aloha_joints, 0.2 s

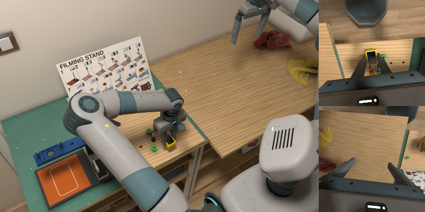R joints 123 40 -108 64 -70 104 -157, 682 -400 347, 0 0 -100, 0 100 0, 128. L joints 113 24 -116 120 101 -66 97, 494 76 89, 1 0 -100, -15 99 0, 39. Torso joints 621. Camera -92 431 1123, 57 -30 -76, -44 -90 2
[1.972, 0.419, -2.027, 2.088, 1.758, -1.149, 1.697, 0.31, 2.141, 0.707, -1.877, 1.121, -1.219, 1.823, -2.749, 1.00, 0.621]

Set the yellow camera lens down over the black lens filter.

[2.063, 0.537, -2.019, 2.101, 1.854, -1.211, 1.718, 0.23, 2.140, 0.707, -1.877, 1.121, -1.220, 1.822, -2.749, 1.00, 0.621]
